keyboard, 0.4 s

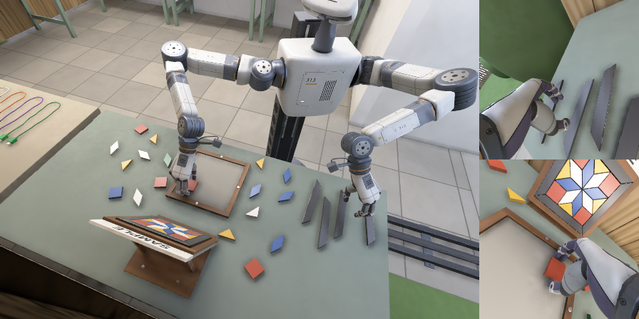R -165 762 489, 2 100 0, -33 0 -94, 53, tips 15 13 124, 24 81 126, 6 81 125, -10 40 63, -22 40 56. L 398 722 387, 0 100 0, -47 0 88, 42, tips 15 -18 124, 24 -76 125, 6 -76 125, -10 -41 66, -21 -39 60. Base. Camera 786, 2 78 63, 100 -3 0

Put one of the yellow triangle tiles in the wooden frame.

R> d1 r20 j1 ring 0 0 1 little 0 0 2
